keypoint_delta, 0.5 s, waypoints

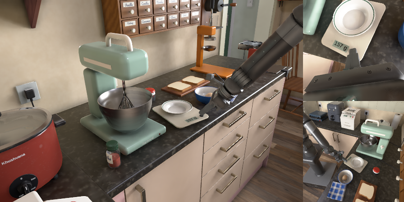R 199 473 871, -61 76 23, 36 0 93, 0. Camera 510, -2 43 90, 100 4 0

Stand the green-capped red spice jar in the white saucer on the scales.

R463443435488501445505501524
